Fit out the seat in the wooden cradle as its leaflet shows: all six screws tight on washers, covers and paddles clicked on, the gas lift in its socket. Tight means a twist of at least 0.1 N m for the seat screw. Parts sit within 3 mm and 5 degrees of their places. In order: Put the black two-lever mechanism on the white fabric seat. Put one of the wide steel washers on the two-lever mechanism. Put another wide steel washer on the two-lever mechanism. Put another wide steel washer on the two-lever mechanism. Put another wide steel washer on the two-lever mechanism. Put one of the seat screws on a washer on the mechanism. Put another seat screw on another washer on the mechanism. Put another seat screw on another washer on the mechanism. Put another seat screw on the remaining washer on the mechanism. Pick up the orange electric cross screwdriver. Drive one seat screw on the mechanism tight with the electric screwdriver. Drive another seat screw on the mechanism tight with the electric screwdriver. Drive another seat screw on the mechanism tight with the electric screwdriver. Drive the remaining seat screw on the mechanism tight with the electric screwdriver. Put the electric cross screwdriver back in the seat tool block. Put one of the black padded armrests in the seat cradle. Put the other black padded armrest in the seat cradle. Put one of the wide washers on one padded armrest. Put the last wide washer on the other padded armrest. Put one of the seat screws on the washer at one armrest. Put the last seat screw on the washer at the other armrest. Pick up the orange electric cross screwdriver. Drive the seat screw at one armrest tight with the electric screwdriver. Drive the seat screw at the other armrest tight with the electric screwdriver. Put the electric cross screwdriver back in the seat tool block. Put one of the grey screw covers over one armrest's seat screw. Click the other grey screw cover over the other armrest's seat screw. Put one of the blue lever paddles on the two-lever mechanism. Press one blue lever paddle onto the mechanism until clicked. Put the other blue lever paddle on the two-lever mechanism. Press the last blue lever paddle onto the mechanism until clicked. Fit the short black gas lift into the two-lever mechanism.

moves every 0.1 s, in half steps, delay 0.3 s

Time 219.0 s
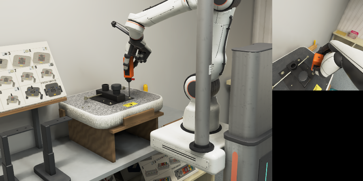C517 R489591653465591521547498588035t519538676i534593678m509596678r486561579l469560572e581510550

R503494502500472500500
R502490501502484501500
R503486500t506541486m499482492
R501482498500500500500
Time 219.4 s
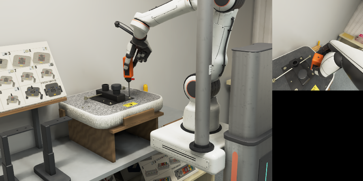C517 R489591654462591513529498596035t523537676i534593678m508593677r486561579l469560572e583512545

R502476504
R505472521
R509468543500502500500t503541486m500483493
R513472568500508500500
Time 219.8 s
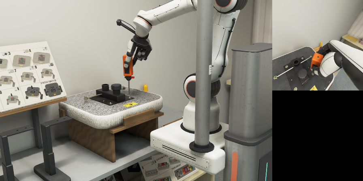C517 R489588654462591513527498596035t524537676i534593678m508593677r486561579l469560572e584512544

R516476588502514501500
R518484599502516501500
R518492602503516500500
R517502600503516500500
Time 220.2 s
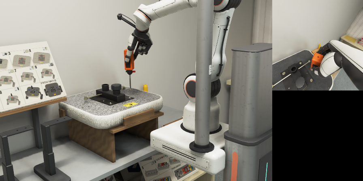C517 R491583665462591514530498595035t524537676i534593678m509593677r486561579l469560572e579511546

R517510600503516500500
R515518599503516500500
R514526598503518500500
R511534594504518501500
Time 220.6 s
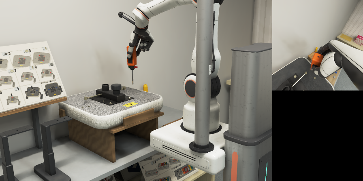C517 R494583690464592518542499591035t523537676i534593678m509593677r486561579l469560572e564508562

R511540591504516501500
R511546589504516501500t503541486
R510550586503518500500
R508552585503516500500
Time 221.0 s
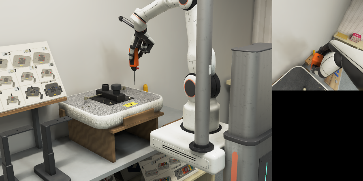C517 R496590711466592522552498585035t523537676i534593678m509593677r486561579l469560572e555510579

R508554585504516501500
R509558580504516501500
R506560578503516500500
R506560578503516500500
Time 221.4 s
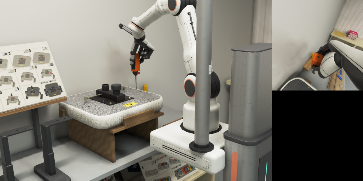C517 R498601729469592525561498580035t523537676i534593678m509593677r486561579l469560572e548515593

R506562578504518501500
R505562575504516501500
R504562570503516500500
R504556557503514500500
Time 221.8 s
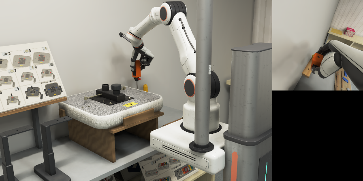C517 R499615747472592529570498572035t523537676i534593678m509593677r486561579l469560572e541526610

R503548541504510501500
R502532521504506501500t503541486
R501522506
hold
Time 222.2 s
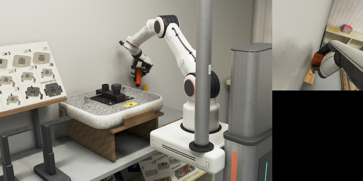C517 R500628761476592532577498564035t523537676i534593678m509593677r486561579l469560572e536541625

R498500496
hold
hold
hold
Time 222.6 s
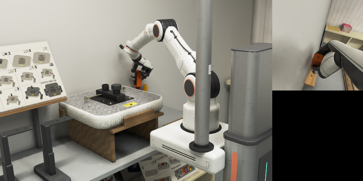C517 R500633763476591534578497563035t522537676i534593678m509594677r486561579l469560572e534546628

hold
hold
R499494494
hold
R500494497
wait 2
